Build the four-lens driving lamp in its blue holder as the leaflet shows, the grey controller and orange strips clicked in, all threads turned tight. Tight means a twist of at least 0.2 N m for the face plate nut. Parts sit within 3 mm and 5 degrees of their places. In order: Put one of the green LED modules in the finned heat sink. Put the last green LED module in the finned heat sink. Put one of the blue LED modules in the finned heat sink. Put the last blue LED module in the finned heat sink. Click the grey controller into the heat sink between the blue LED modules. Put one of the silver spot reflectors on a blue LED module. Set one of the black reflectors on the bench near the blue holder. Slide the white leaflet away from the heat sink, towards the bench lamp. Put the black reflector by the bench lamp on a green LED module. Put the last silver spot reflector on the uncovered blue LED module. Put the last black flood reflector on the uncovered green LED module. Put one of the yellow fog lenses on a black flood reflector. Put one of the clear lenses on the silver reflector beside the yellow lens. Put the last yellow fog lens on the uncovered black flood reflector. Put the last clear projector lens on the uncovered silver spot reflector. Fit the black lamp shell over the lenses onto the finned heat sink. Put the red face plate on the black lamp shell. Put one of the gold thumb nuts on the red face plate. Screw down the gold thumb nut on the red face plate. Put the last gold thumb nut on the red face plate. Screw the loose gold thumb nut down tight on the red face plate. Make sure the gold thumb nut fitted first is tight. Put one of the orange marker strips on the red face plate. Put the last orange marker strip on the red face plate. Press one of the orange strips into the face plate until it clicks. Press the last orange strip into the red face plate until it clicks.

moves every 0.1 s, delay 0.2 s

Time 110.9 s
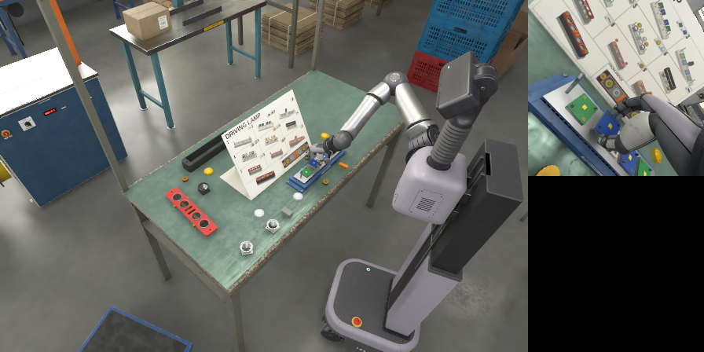C548 R557767512499600500425499567035t513516605i520563605m506563605r492536547e627685536

R499503500501501499500
R500504499
R500504499
R500503499
hold
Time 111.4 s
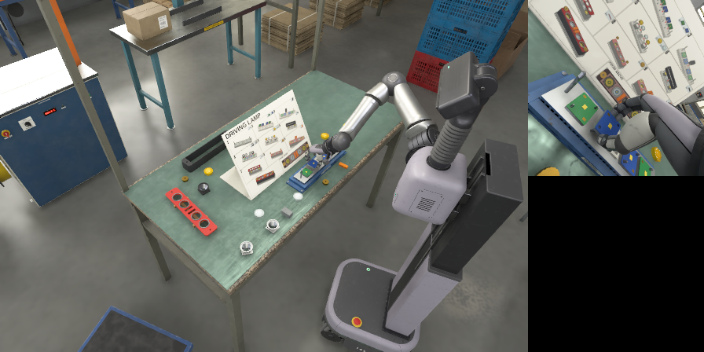C548 R557768512500600502426499568035t513516605i520563605m506563605r492536547e626685535

hold
hold
R500503499
R500506499
R500508499
R500508499
